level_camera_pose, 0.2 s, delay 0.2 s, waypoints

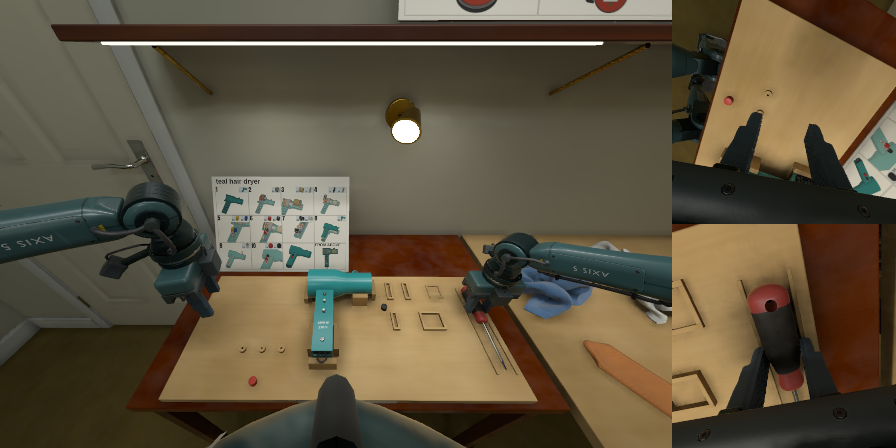R 369 533 328, 0 100 0, 100 0 -1, 32. L -245 381 253, 1 100 0, -20 0 98, 43. Base. Head 0 38. Camera 1290, 0 61 79, 100 0 0
R592633332500600500600500499032 L439595313501600500480500598043 B500500500 E500500

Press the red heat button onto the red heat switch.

R592632332500600500600500500038 L449610303500600500490500599028
